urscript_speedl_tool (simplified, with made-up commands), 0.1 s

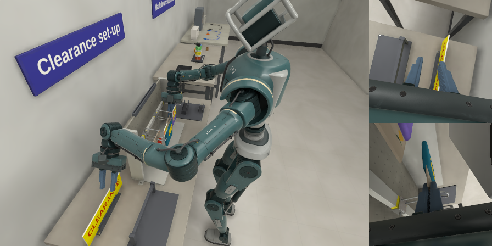R -59 669 920, -9 91 -40, 98 0 -20, 2. L -264 659 449, -10 86 -49, -98 0 20, 30. Base. Camera 900, 2 62 79, 100 -3 0

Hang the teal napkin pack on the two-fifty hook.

right: speedl(in_tool([0.012, -0.051, 0.009, 0.00, 0.00, 0.00]), a=5)
right: rq_move(248)
left: speedl(in_tool([0.000, 0.000, 0.000, 0.00, 0.00, 0.00]), a=5)
left: rq_move(185)
set_base([0.000, 0.000, 0.00])
